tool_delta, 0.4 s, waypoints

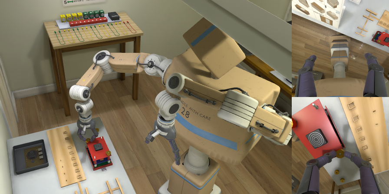R -246 1179 1098, 1 100 0, -100 1 6, 19, tips 0 -19 146, 0 17 146. L 106 862 757, 0 100 0, -74 0 67, 126, tips 0 75 146, 0 -74 147. Base. Camera 2095, 3 62 78, 100 -5 0

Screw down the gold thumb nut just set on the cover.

R500500500500500418509t500496500i500504500 L500500500500500500500 B500500500
